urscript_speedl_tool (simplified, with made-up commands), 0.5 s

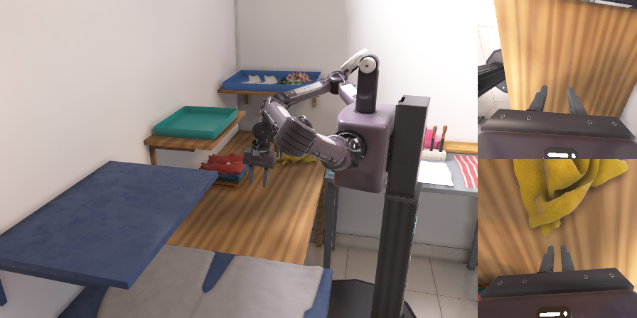R 176 771 1864, 0 100 0, 89 0 -46, 13. L 49 652 1329, -8 100 3, -95 -8 29, 40. Base. Camera 1624, -1 39 92, 100 3 0

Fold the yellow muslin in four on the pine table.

right: speedl(in_tool([0.022, -0.013, 0.014, -0.03, 0.02, -0.54]), a=5)
right: rq_move(176)
left: speedl(in_tool([0.000, 0.000, 0.000, 0.00, 0.00, 0.00]), a=5)
left: rq_move(162)
set_base([0.000, 0.000, 0.000])
